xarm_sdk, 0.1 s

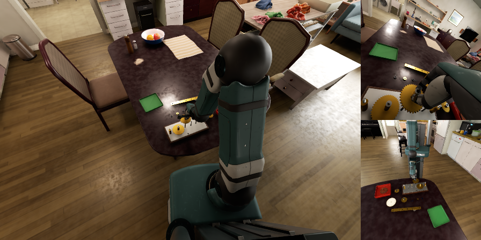R 482 96 165, 5 22 -97, 99 -12 3, 3, tips 15 33 124, 17 57 126, 7 45 62. Base. Camera 9 168 863, 54 -4 -84, -8 -100 0
arm.set_servo_cartesian([482.1, 95.6, 164.5, 178.3, -13.0, 83.6])
arm.set_gripper_position(25)
arm.move_thumb(15.3, 33.3, 124.0)
arm.move_index(16.5, 57.5, 125.5)
arm.move_middle(6.7, 44.8, 62.4)
base.move(0.0, 0.0, 0.0)

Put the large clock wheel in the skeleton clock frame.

arm.set_servo_cartesian([482.1, 95.7, 158.4, 178.4, -13.0, 83.6])
arm.set_gripper_position(0)
arm.move_thumb(17.0, 48.7, 118.6)
arm.move_index(18.7, 40.6, 118.6)
arm.move_middle(6.6, 44.3, 63.0)
